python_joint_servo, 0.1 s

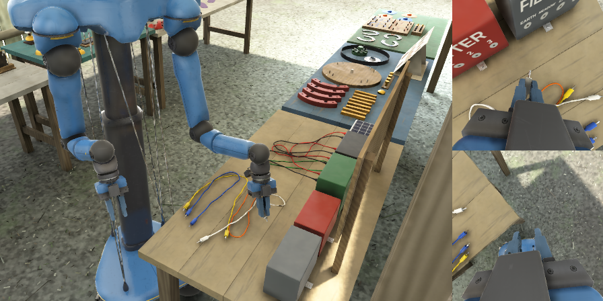R joints -8 -18 136 -3 -94 7, 391 -183 142, 40 0 -91, 0 -100 0, 30. L joints 13 11 96 9 -86 -23, 572 295 89, 39 -7 -92, -19 -98 0, 12. Torso joints 773. Base. Camera 1381 -375 1079, -70 43 -57, 50 86 4
right.servo_j([-0.147, -0.309, 2.370, -0.061, -1.648, 0.129])
right.gripper.move(0.030)
left.servo_j([0.232, 0.185, 1.683, 0.161, -1.497, -0.408])
left.gripper.move(0.012)
torso.move(0.773)
base.move(0.000, 0.000, 0.000)

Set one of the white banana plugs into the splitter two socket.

left.servo_j([0.246, 0.204, 1.655, 0.040, -1.459, -0.124])
left.gripper.move(0.000)
base.move(0.000, 0.000, -0.001)
